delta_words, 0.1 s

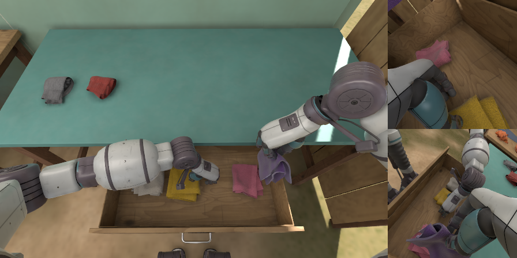R 238 513 216, 24 97 0, -97 24 1, 2, tips 20 43 154, 30 67 155, 6 65 155. L 29 809 214, -23 97 0, -97 -23 1, 43, tips 22 -26 153, 30 -90 155, 6 -90 155. Base. Head 0 60. Camera 1439, 0 87 50, 100 0 0

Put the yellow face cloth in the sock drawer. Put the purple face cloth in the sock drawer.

R right 0 close 2t504522492i499487495m501493497 L up 2t500500500i500499500m500501500 B500500500 E500501
